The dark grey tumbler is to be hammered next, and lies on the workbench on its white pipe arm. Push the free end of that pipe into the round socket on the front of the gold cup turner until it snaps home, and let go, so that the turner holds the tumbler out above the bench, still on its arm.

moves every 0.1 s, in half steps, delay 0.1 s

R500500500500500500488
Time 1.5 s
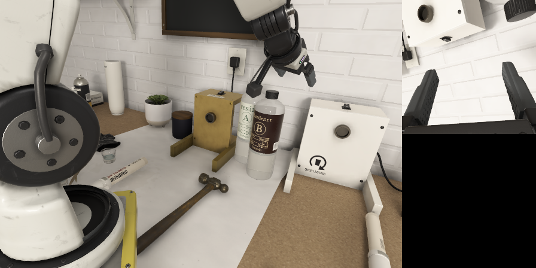C524 R559522387557558558436487576068

R487506507503506508500
R470514519510514523500
R449522529516524538500
R434530533519532546500
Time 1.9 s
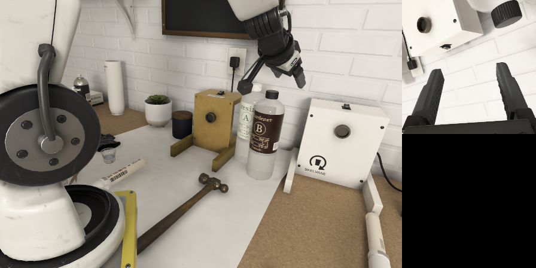C524 R554524390555561557444477579056

R424534536519536552500
R418538535517540552500
R412542529512542554500
R407546524512546556500
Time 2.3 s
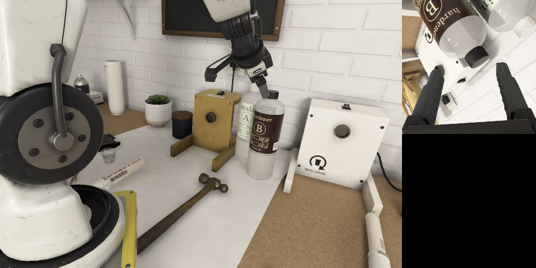C524 R536533397543575550487450586056

R399548519508548557500
R392552515502552559500
R383556506496558560500
R378558497490562557500
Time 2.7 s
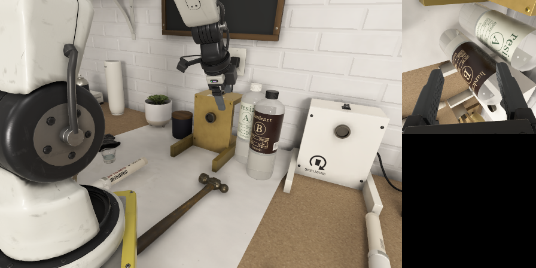C524 R516542400527587541534452581056

R377560487484564555500
R376560479479566550500
R377556469471566545500
R380554459465566541500
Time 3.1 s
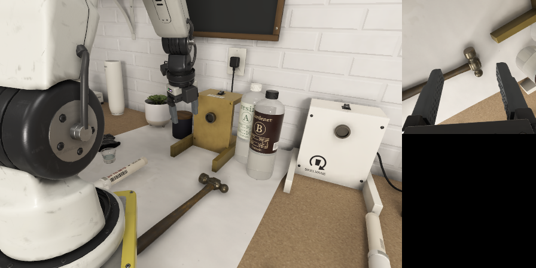C524 R489555397506598520581484556056

R385550451460566534500
R389546446455564525500
R394542440452560519500
R400538435450558515500
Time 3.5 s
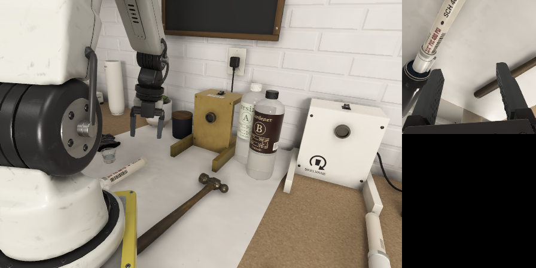C524 R462566384485598487599516505056

R410532434449556509500
R422528437449550503500
R434522443454544499500
R445516448458536496500
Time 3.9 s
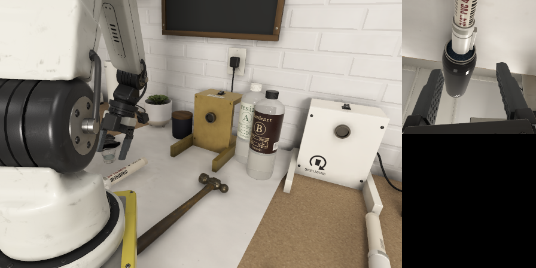C524 R446572372474589463593513467056

R458512459466528494500
R471508471476520495500
R484504482486510499500
hold
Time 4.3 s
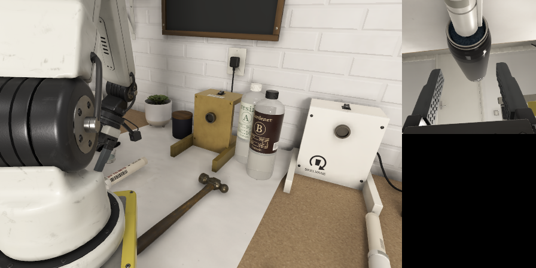C524 R438574364469581450585500448056

hold
R502500500500500500500
hold
R500512500
R500532498
R500550498
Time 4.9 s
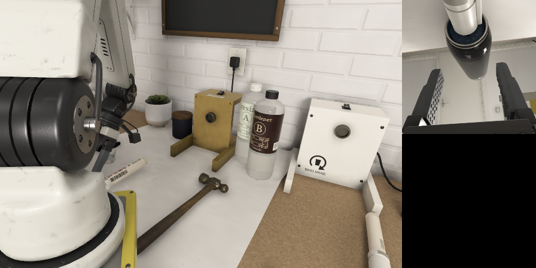C524 R438575363469580449585500448056

R500564498
R500566498
R500558498
R502546500
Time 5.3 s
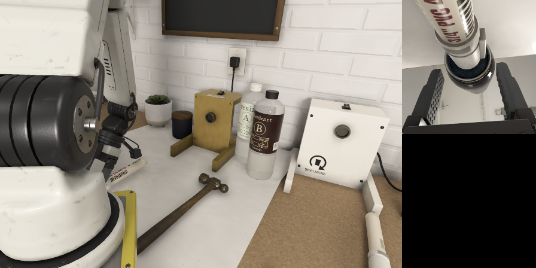C524 R438588363469580448585500448056

R500532500
R500520500
hold
hold
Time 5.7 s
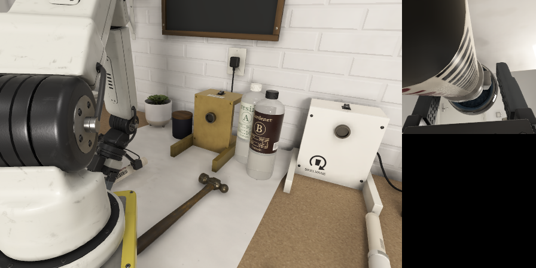C524 R438595363469580449585500448056

R500500500500500500460
R500500500500500500460
R500500500500500500460
R500500500500500500490
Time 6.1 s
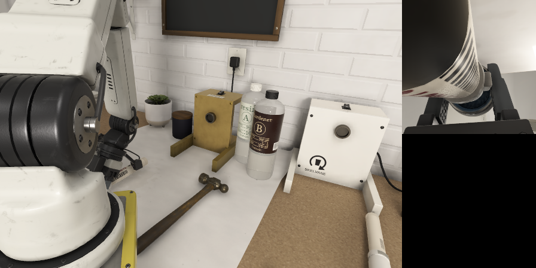C524 R438595363469580449585500448038

R500500500498500500490
R500492500498500500490
R500482500
R500470498
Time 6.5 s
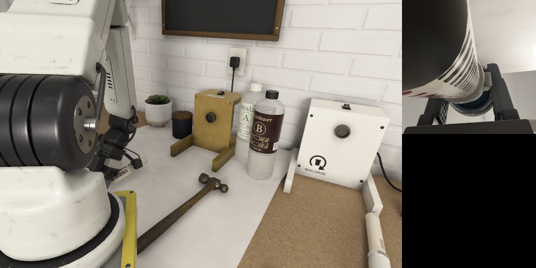C524 R438595363470581450585499448038

R500460500
R500452500
R500450500
R500458500
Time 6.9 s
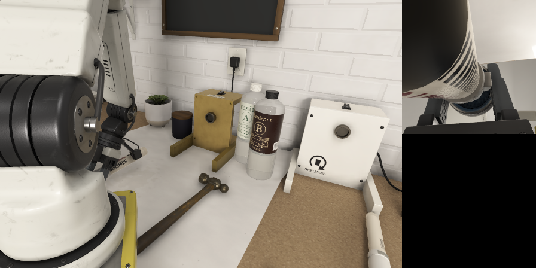C524 R438585363470581450585499448038

R500468500498500504500
R498482498
hold
R500498500494500503500
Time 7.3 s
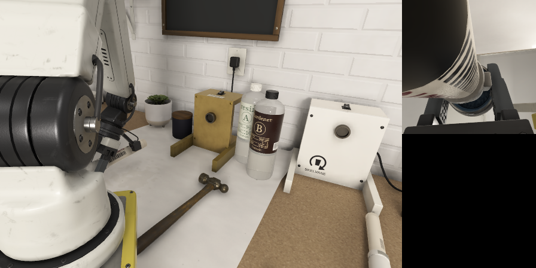C524 R438581363469581450585500448038

R500498500
hold
hold
R500496498496500504500
R508496505
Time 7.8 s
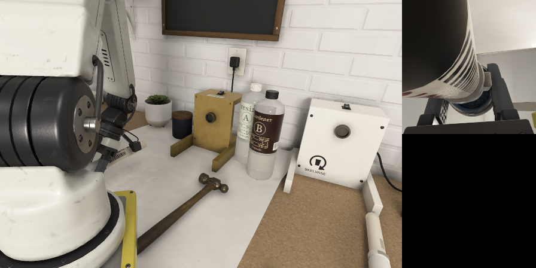C524 R438581363469580449585500448038

R521494514
R535494526498500500500
R547492533
R558490540500502500500
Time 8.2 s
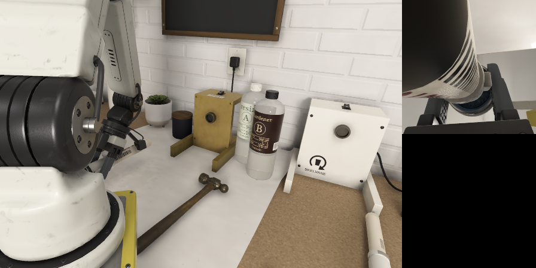C524 R442581366469580449585500448038

R567490547500502500500
R573490550500502500500
R577490550502500500500
R579488551502500498500
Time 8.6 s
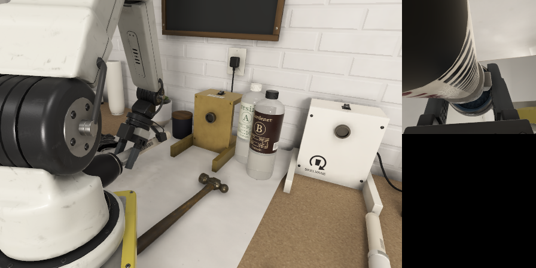C524 R456579376470582451585500447038

R579486551500500498500
R578486546500500500500
R572488542502500500500
R563490535
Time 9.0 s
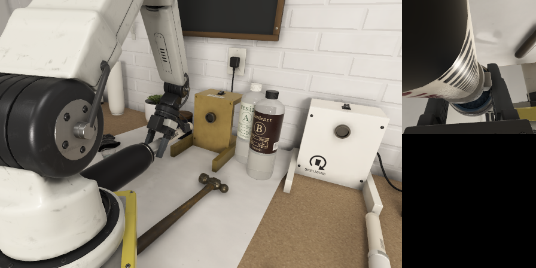C524 R473577387471584454585500447038

R551492530500500500500
R538496524
R524496523
R512496515
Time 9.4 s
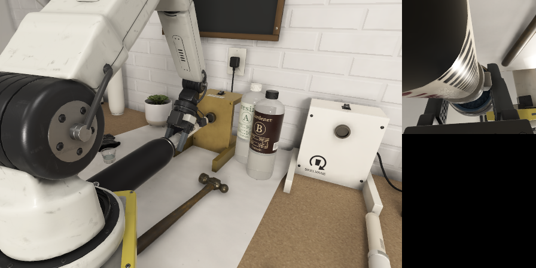C524 R484575394472585456585500448038

hold
hold
hold
hold
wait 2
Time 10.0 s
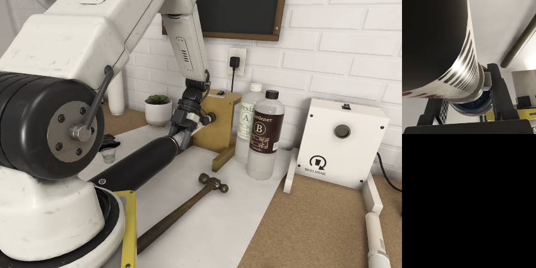C524 R486575396473585456585500447038

hold
R500498502496498502500
R501498506498498502500
R503498508
R505498509
R507498509496500502500
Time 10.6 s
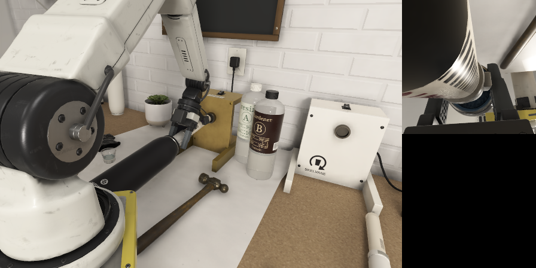C524 R486575397473586456586500448038

R507498509
R505498507
R502498504
R500500502
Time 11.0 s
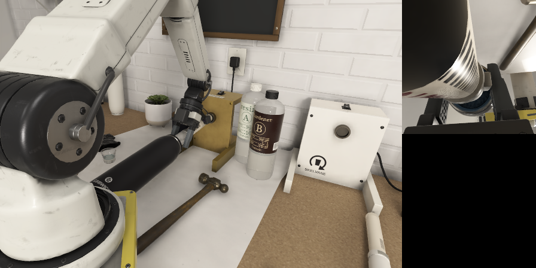C524 R488576399474586456586500448038

R500502502
R500502500
R500502500
R500502500
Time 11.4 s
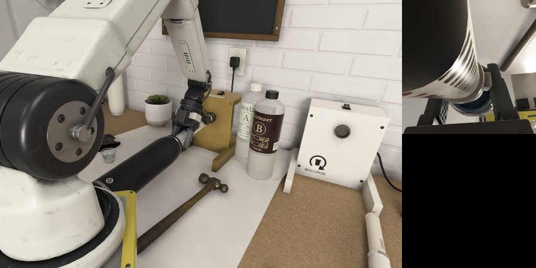C524 R488576399474586456585500448038

hold
R502498500
R502492502491500505500
R502488502489500507500
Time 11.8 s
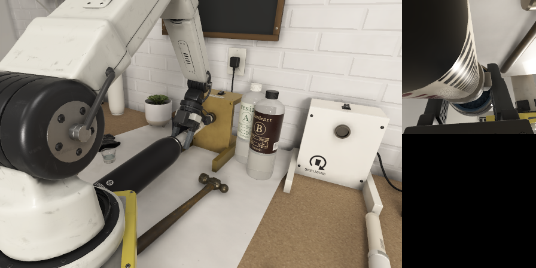C524 R488577399474586457585500448038

R502488504489500507500
R502486502489500507500
R502486502489500507500
R504486504491500507500
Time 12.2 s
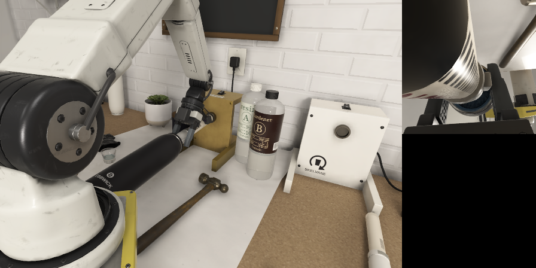C524 R488575400472584453586500448038

R504486504491500505500
R504486504491500505500
R504488504491500505500
R505490509
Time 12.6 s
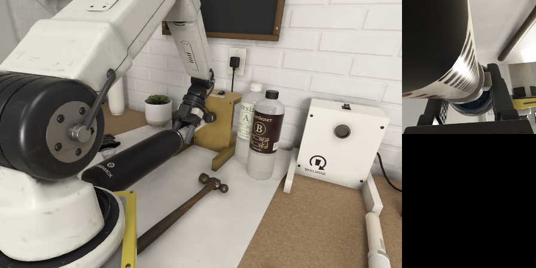C524 R488572400470581450586500449038

R507494511
R500498500
hold
hold
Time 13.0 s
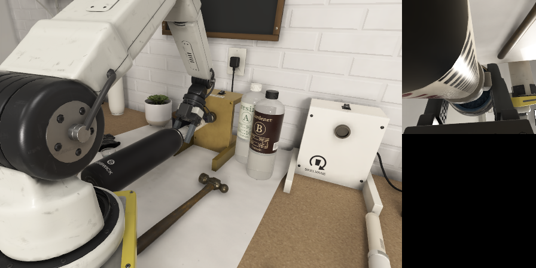C524 R488572400470581449586500449038

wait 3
R500496500
R500496498
R498496498
R498496496
hold
